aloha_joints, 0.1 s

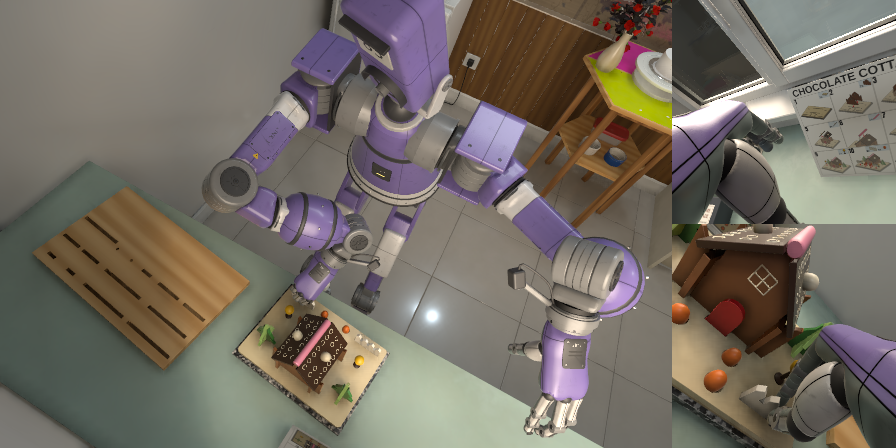R joints 108 8 -119 123 43 -105 126, 366 -18 52, 2 -24 -97, 99 -14 6, 0, tips 15 36 124, 16 56 126, 7 45 65, -10 42 58. L joints 99 69 -31 110 62 -114 50, 463 399 396, 0 0 -100, -86 -50 0, 96, tips 15 12 123, 21 -106 124, 4 -106 125, -13 -107 122. Torso joints 437. Base. Camera 802 145 1057, -55 -16 -82, -47 87 14
[1.735, 1.199, -0.548, 1.913, 1.081, -1.992, 0.872, 1.00, 0.015, 0.012, 0.123, 0.021, -0.106, 0.124, 0.004, -0.106, 0.125, -0.013, -0.107, 0.122, 1.889, 0.143, -2.073, 2.153, 0.759, -1.839, 2.199, 0.00, 0.015, 0.036, 0.124, 0.016, 0.056, 0.126, 0.007, 0.045, 0.065, -0.010, 0.042, 0.058, 0.437, 0.000, 0.000, 0.000]

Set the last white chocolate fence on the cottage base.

[1.735, 1.199, -0.547, 1.913, 1.081, -1.992, 0.872, 1.00, 0.015, 0.012, 0.123, 0.021, -0.106, 0.124, 0.004, -0.106, 0.125, -0.013, -0.107, 0.122, 1.888, 0.143, -2.073, 2.153, 0.759, -1.839, 2.199, 0.04, 0.015, 0.034, 0.124, 0.015, 0.058, 0.126, 0.007, 0.045, 0.065, -0.010, 0.042, 0.058, 0.437, 0.000, 0.000, 0.000]
